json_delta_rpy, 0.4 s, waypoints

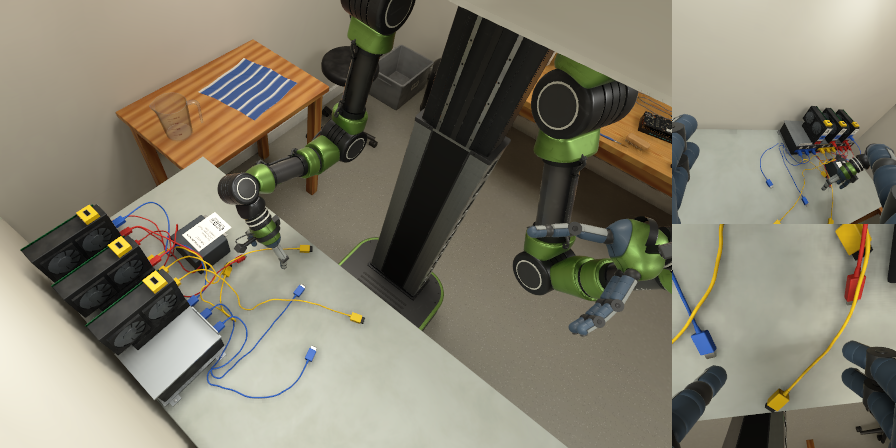R 460 -193 964, -7 0 -100, -5 -100 0, 90, tips 0 -54 146, 12 53 147, -12 53 147. L 367 352 1425, 81 -50 -29, -40 -85 34, 126, tips 0 75 145, 12 -74 147, -12 -74 147. Base. Camera 804 247 1934, -46 -32 -83, -65 76 7

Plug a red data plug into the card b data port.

{"right": {"position": {"x": -6.6, "y": -4.5, "z": -51.3}, "rotation": {"roll": 0.2, "pitch": -0.6, "yaw": -0.3}, "grip": 0.72, "thumb": {"thumb_x": 0.0, "thumb_y": -0.2, "thumb_z": 0.0}, "index": {"index_x": 0.0, "index_y": 0.3, "index_z": 0.0}, "middle": {"middle_x": 0.0, "middle_y": 0.3, "middle_z": 0.0}}, "left": {"position": {"x": 0.0, "y": -0.6, "z": 0.2}}}
